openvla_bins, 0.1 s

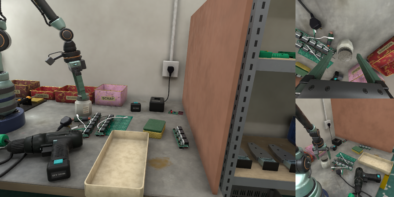R -275 -21 789, 12 92 36, -49 -26 83, 80. Camera 1057, 5 -96 -28

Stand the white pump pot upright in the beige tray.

129 137 131 128 128 128 255
